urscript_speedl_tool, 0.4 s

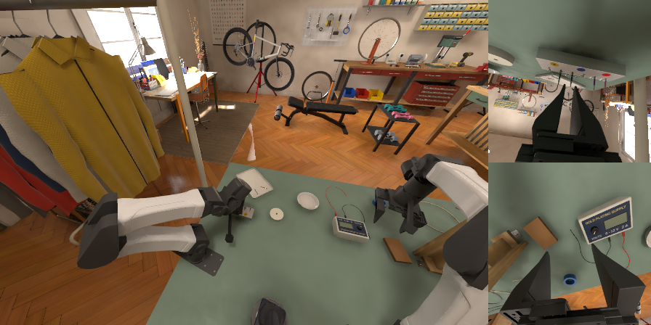R 506 537 292, 0 100 3, -88 -2 47, 75. L -24 594 407, 24 67 70, -95 1 32, 16. Camera 655, 0 65 76, 100 0 0

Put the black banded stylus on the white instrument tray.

speedl(in_tool([0.000, 0.000, 0.000, 0.00, 0.00, 0.00]), a=5) # right
rq_move(0) # right
speedl(in_tool([-0.012, -0.015, 0.013, 0.04, -0.05, -0.05]), a=5) # left
rq_move(192) # left
